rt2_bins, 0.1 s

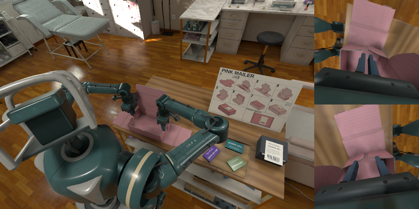R 425 -107 80, -1 0 -100, -100 0 1, 50. L 423 123 97, 2 0 -100, 100 2 2, 9. Base. Camera -60 -378 897, 56 36 -74, 43 -89 -10

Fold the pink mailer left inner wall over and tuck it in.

0 128 128 128 128 128 128 136 127 147 128 129 128 128 237 128 128 128
